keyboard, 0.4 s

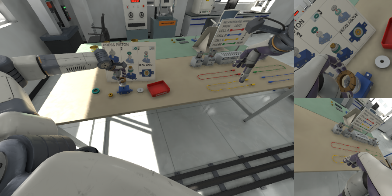R 385 234 353, 0 100 0, 37 0 93, 96, tips 15 -12 123, 21 106 124, 4 106 125, -13 107 122, -28 104 102. L -176 430 553, 0 100 0, -25 0 -97, 49, tips 15 -15 124, 24 -78 125, 6 -78 125, -9 -41 58, -21 -41 53. Head 22 49. Camera 1372, 0 75 66, 100 0 0

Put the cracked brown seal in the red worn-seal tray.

L> d71 r27 w3 e5 x15 ring -1 -1 -1 little 0 -1 -2
